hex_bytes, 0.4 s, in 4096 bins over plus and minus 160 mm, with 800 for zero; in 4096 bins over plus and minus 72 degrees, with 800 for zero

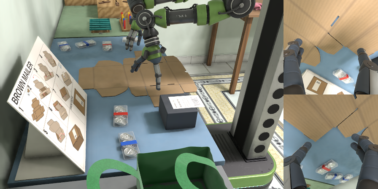R -28 555 1358, -17 98 -7, -42 -14 -90, 96, tips 0 -57 146, 12 57 147, -12 57 147. L 31 552 996, -18 98 4, 67 16 -72, 126, tips 0 75 145, 12 -74 147, -12 -74 147. Base. Camera 1416, 1 54 84, 100 -2 0

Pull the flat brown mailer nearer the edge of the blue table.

8AC9888757278374E63F88007FC7F38008018088008018087EB83D8348B7820B0E000800800800800800800800800800800800800
